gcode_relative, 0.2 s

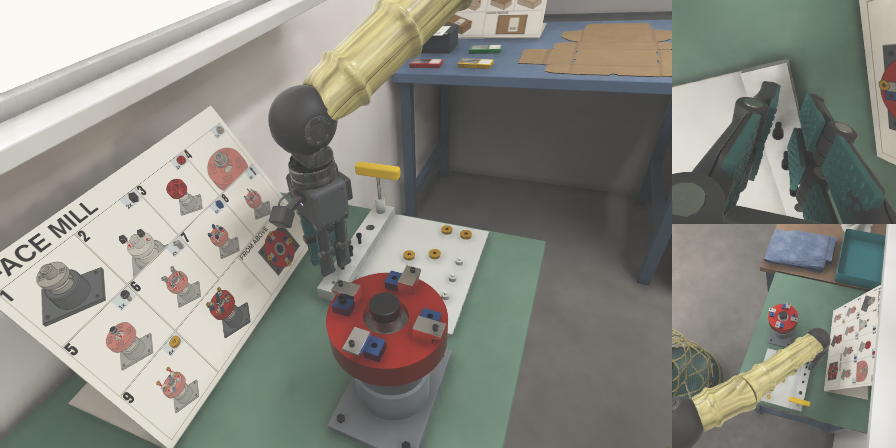R 872 -37 67, 0 0 -100, 76 -65 0, 20. Base. Camera 658 434 522, 30 -73 -61, -95 -28 -14

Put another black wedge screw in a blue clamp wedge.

G91 G1 X0.5 Y-0.2 Z-7.6
